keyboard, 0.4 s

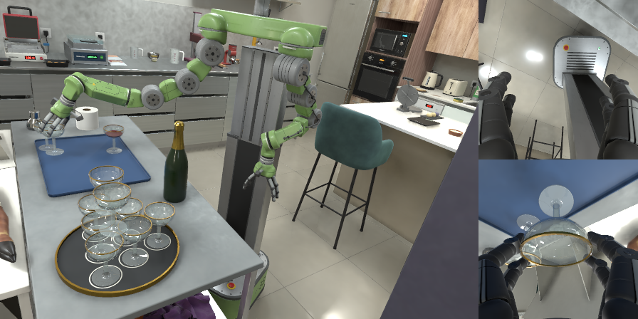R -755 594 1370, -50 86 2, -4 0 -100, 81, tips 19 -51 147, 18 46 147, -18 46 147, -18 -50 147. L 203 738 1292, 0 100 0, -87 0 50, 126, tips 18 74 147, 18 -74 147, -18 -74 147, -18 74 147. Base. Camera 744, 6 42 91, 99 -14 0

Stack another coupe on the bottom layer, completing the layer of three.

R> d14 r89 s18 q1 x15
